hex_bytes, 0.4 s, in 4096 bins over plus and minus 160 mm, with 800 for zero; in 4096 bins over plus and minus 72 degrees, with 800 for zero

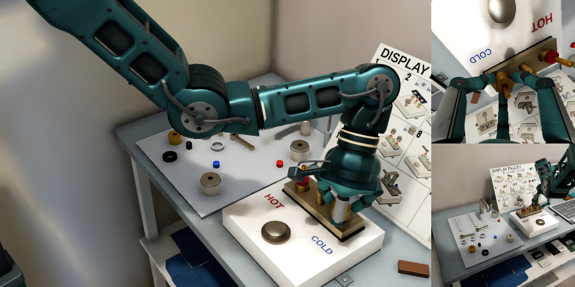R 201 603 612, 3 98 21, 39 -20 90, 34, tips 0 -25 151, 23 13 152, -21 12 151. Base. Camera 693, -2 59 80, 100 4 0

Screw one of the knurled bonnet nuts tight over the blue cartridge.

7F981D7C17E18ED355C5F800800800800800800800800800800800800
